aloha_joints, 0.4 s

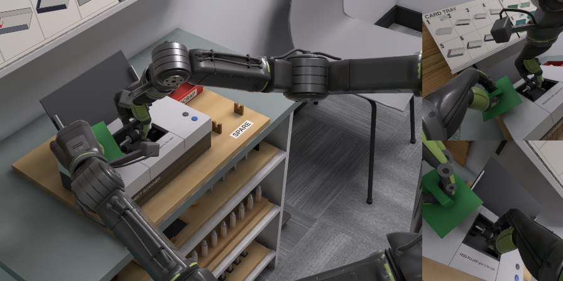R joints 72 1 -49 58 21 -93 54, 659 -52 120, -5 1 -100, 95 -32 -5, 7, tips 15 32 124, 15 62 125, 7 45 63, -10 44 56, -22 42 51. L joints 62 25 -42 67 84 -43 -17, 690 79 171, 28 -53 -80, -70 46 -55, 9, tips 15 -36 124, 23 -60 125, 6 -59 126, -10 -44 56, -22 -42 51. Torso joints 351. Base. Camera 172 812 952, 26 -70 -66, -94 -35 0
[1.089, 0.444, -0.740, 1.178, 1.465, -0.743, -0.304, 0.09, 0.015, -0.036, 0.124, 0.023, -0.060, 0.125, 0.006, -0.059, 0.126, -0.010, -0.044, 0.056, -0.022, -0.042, 0.051, 1.261, 0.024, -0.848, 1.021, 0.368, -1.625, 0.944, 0.07, 0.015, 0.032, 0.124, 0.015, 0.062, 0.125, 0.007, 0.045, 0.063, -0.010, 0.044, 0.056, -0.022, 0.042, 0.051, 0.351, 0.000, 0.000, 0.000]

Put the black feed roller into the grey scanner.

[1.089, 0.445, -0.740, 1.178, 1.465, -0.743, -0.303, 0.00, 0.016, -0.052, 0.119, 0.022, -0.053, 0.123, 0.006, -0.052, 0.122, -0.010, -0.044, 0.055, -0.022, -0.042, 0.051, 1.223, 0.025, -0.857, 1.020, 0.349, -1.593, 0.958, 0.00, 0.016, 0.042, 0.121, 0.017, 0.052, 0.122, 0.007, 0.045, 0.063, -0.010, 0.044, 0.055, -0.021, 0.041, 0.051, 0.351, 0.000, 0.000, 0.000]
